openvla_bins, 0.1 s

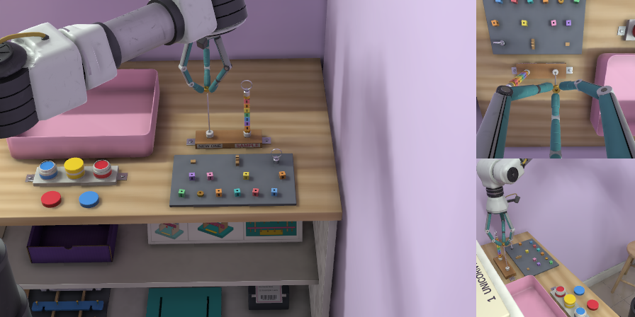R -71 -165 1807, 2 75 66, -86 -32 39, 13, tips 0 -12 199, 12 7 199, -11 6 200. Base. Camera 1231, -2 -75 -66

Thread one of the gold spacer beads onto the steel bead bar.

129 130 130 128 128 128 14 128 128 128 128 128 128 128 128 128 128 128 128
